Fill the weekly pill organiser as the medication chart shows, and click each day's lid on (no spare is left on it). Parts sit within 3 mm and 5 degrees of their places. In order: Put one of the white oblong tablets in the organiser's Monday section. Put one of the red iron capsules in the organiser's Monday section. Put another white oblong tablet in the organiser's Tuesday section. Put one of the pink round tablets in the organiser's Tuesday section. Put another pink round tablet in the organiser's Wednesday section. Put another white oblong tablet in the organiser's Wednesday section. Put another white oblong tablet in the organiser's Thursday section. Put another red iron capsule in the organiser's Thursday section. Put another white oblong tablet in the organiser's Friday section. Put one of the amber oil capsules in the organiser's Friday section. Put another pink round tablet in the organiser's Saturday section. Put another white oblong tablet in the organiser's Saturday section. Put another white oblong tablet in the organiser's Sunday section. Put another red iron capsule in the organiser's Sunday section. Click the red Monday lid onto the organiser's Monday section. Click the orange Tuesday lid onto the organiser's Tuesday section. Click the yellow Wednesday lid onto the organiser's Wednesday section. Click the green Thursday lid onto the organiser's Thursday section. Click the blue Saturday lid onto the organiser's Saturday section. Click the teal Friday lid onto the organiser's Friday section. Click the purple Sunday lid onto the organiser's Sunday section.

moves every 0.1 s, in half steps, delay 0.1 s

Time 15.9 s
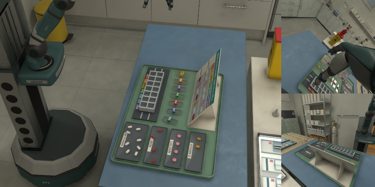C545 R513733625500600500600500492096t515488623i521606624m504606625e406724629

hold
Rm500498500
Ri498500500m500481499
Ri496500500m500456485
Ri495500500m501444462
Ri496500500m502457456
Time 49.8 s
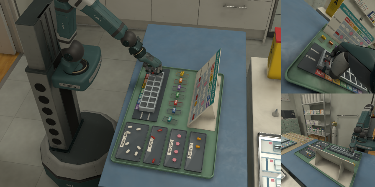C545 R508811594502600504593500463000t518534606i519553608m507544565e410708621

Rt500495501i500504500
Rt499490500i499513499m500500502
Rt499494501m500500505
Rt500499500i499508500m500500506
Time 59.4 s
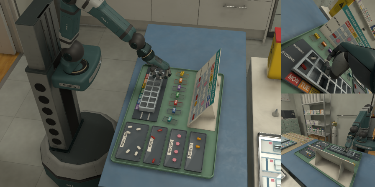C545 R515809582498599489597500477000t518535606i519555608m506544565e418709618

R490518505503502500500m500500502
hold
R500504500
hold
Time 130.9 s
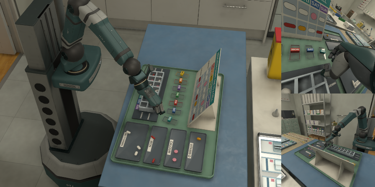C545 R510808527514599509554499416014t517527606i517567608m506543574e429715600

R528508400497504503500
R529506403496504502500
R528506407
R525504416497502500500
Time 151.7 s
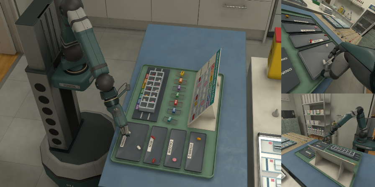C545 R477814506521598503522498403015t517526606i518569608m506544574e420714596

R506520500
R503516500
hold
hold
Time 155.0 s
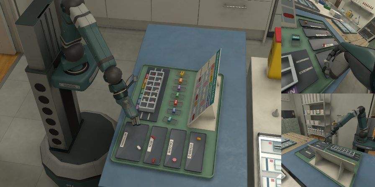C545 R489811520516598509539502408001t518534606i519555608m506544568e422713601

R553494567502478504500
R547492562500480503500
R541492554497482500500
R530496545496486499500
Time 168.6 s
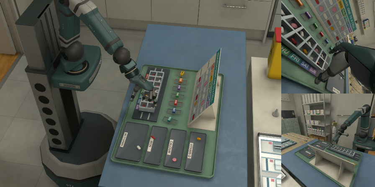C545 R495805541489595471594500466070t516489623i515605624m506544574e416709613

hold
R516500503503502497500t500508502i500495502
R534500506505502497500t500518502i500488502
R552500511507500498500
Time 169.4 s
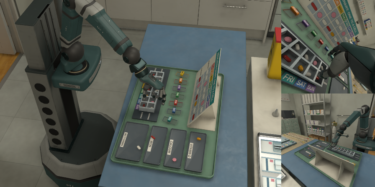C545 R511805544492597477595501468043t515508625i515587626m506544574e426712608

R572502520501490498500t500510500i500489500
R561502518500490500500t500509500i500489500
R552502516498492499500t500509500i500488500
R544502514498492499500t500509500i500494500
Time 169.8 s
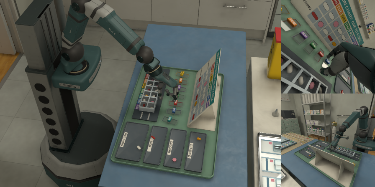C545 R524806547493597477597501474026t515519625i515576626m506544574e432714606

R533502510t500504500i500494500
R520500507t500500499i500498499
Rt500506498i500491498m500500499
Rt500501500i500499500m499500500
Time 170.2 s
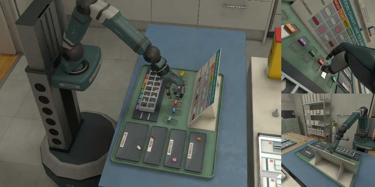C545 R531806549494597477598500478015t515526625i515568626m506544574e436716605

R500500500t501508499i501493499m500500499
R500500500500500500500t501514496i502487496m500500497
R500500500t500499500i499500500m500500501
Ri499505501m500500501
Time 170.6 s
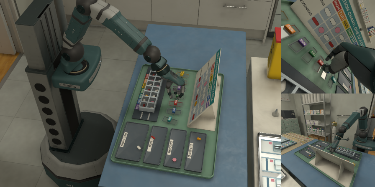C545 R531806549495597477598500478004t516533623i516560624m506544573e436716605

hold
hold
hold
R504510498
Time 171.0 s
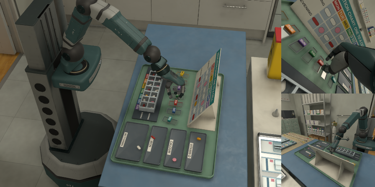C545 R531806549495597477598500478011t515529624i515564625m506544574e436716605

R507520495
R508526494
R505524497501502498500
R503520500
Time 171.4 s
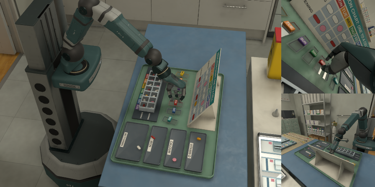C545 R532810548494597477597500478011t515528624i515565625m506544574e439717603

R500516500
R500508500
R500502500
hold
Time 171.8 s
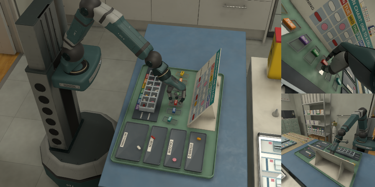C545 R532813548495597477597500477011t515528624i515565625m506544574e440718603

hold
Rt500504500i500497500
hold
Rt500505500
Rt500504500i500497500
Rt500504500i500497500
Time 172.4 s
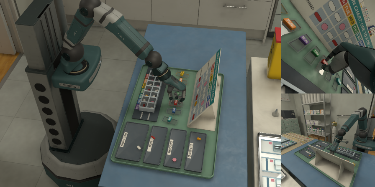C545 R532813548495597477597500477006t515532624i516562625m506544574e440718603

Rt500504500
Rt500504500i500497500
Rt500501500i500499500
Rt501503499i501497499m500500498
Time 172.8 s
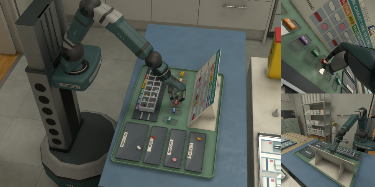C545 R532813548495597477597500477003t515534625i516560625m506544574e440718603

Rm500500497
R500498500t501505499i501496499m500500497
R500492500m500500497
R500486500t500504499m500500497
R500482500i500496499
R500476500
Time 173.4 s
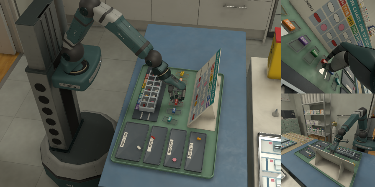C545 R532811548495597477597500477002t515535624i516560625m506544570e439718603

R501472498
R500476500
hold
hold
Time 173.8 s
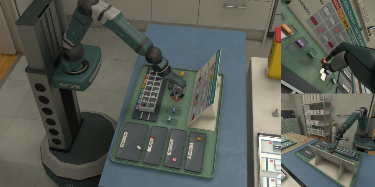C545 R533806548495597477597500477002t515535624i516559625m506544569e438717604

hold
R493498515502500501500
R484494534504500501500
R475490550506500500500
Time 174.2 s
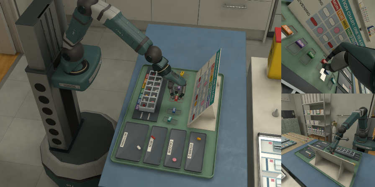C545 R532806549495597478597500477002t515535624i516559625m506544569e437716605

R473488559506500500500
R468488570508500499500
R463486579508500499500
R461486585508500499500
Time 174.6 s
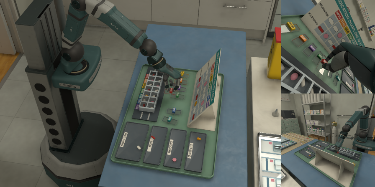C545 R526804561495598482597501477002t515535624i516559625m506544569e429712611

R462486583511500499500
R464486578511502499500
R468486570511502499500
R470488562510502498500
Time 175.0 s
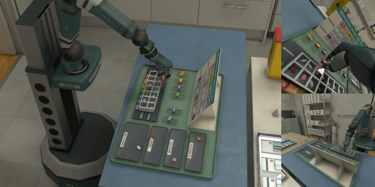C545 R517800580497599490597501476002t515535624i516559625m506544569e415709619

R474492554508502499500
R479500545508502499500
R485508535
R492514522504500498500
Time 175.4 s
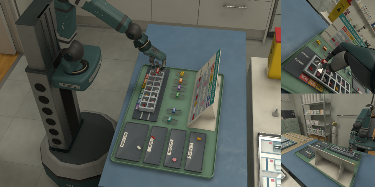C545 R512799590498600495597501475002t515535624i516559625m506544569e409708622

R496518510
R499512504
hold
R500500500
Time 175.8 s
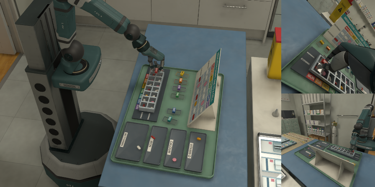C545 R511802593498600496597501475002t515535624i516559625m506544569e408708622

hold
hold
hold
hold
R500506500498498499500
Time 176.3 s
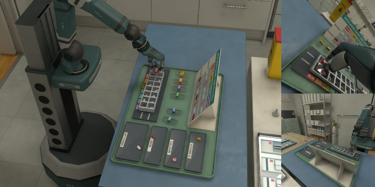C545 R511802593498600496597501475002t515535624i516559625m506544569e408708622

R500514500
R500516500498498499500
R500514500
R500512503
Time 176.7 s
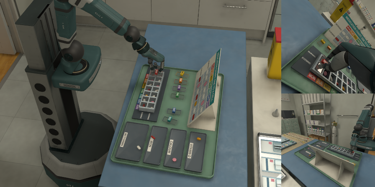C545 R511805593499600495597500476002t515535624i516559625m506544569e410708622

R502512504
hold
hold
R502512501
R500518500
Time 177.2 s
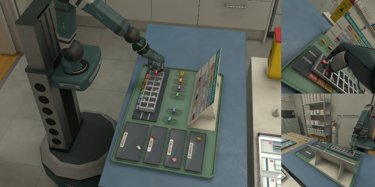C545 R511806593499600495597500477002t515534624i516559625m506544569e410708621

R500524500
R500528500
R500532500
R500534500
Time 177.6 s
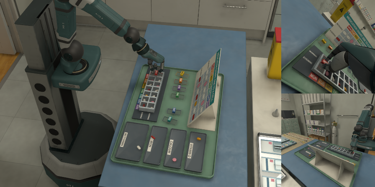C545 R511806594500600495597499476002t515534624i516559625m506544569e411708621

hold
hold
R500526500
R500518500
R500510500
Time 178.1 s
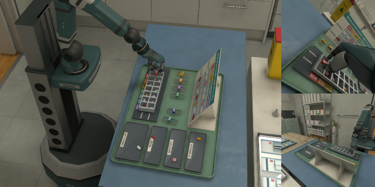C545 R511806594499600495597500476002t515534624i516558625m506544569e411708621

R500504500
R500500500
R500498500
R502496501
hold
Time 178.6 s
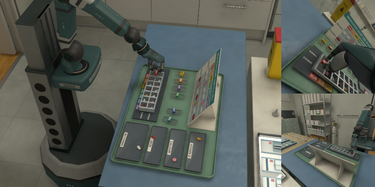C545 R511806594499600495597500477002t515534624i516559625m506544569e410708621

hold
hold
hold
R500498500
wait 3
Rt500503500i500498500
Rt499500500i500500499
Rt500498500i500502500
R500498500t500496500i499504500
Rt500495499i499505500
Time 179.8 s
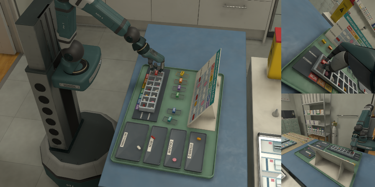C545 R511806594499600495597500477005t515532625i516560625m506544569e410708622

R500500500t500496500m500500501
Ri500503500m500500502
Rm500499503
R501494498t501500500m500499503
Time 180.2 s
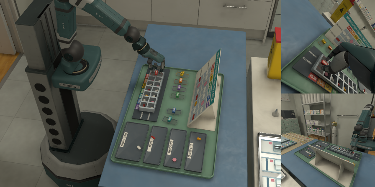C545 R511806594499600495597500477011t514528625i515564625m506544570e410708621

R505480497m500500502
R518474494m500500502
R536482489
R553498482m500500502
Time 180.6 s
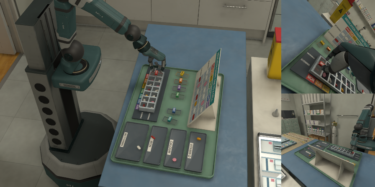C545 R514802593499600495597500477011t515528625i515565625m507543573e412708621

R562510477
R565514477500502500500
R561516479
R553514482
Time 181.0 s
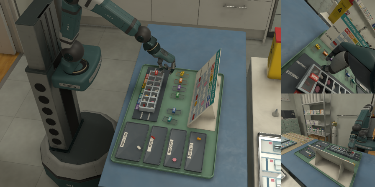C545 R527803588499600496597500476011t515528625i515565625m507543574e425711617

R546512484
R539510486
R532508488501502498500
R521504491
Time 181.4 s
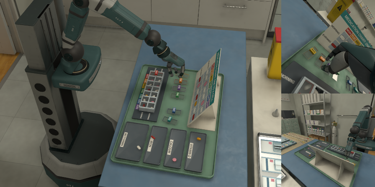C545 R535806585499600496597500476011t515528625i515565625m507543574e432713614

R508502497
hold
hold
R500500500
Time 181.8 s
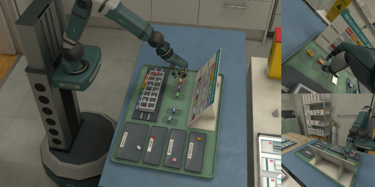C545 R538806584499600496597500475011t515528625i515565625m507543574e435714614

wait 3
R509508502500498500500
R515518505499496502500
R515524505
R510524504500498500500
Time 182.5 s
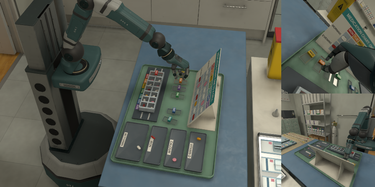C545 R540810585498600496597501477011t515528625i515565625m507543574e438715613

R506520502
R503516503
R502508501
hold
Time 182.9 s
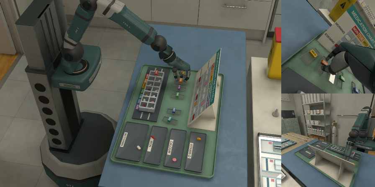C545 R541813585499600496597500477011t515528625i515565625m507543574e440716613

hold
Rt500506500i500496500
hold
Ri500496500
Rt500506500i500495500
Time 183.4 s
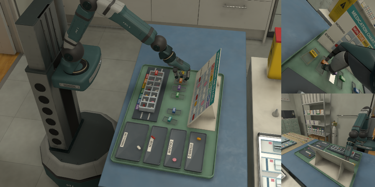C545 R541813585499600496597500477005t515533625i515562625m507543574e440716613

Rt500506499
Rt500501499i501495500
Rt500503499i500497499
Rt501505498i501496498m500500498
R498498499t501507499m500500497
R498492499
